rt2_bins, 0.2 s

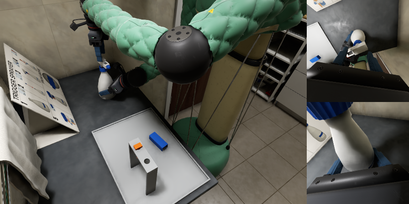R 604 -217 44, 49 -67 -56, -81 -59 -1, 82. L 604 -215 237, 0 0 -100, -55 -83 0, 58. Camera 851 545 693, -42 -59 -69, -83 55 4

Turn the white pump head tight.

0 128 128 128 128 128 128 87 128 127 128 128 128 213 120
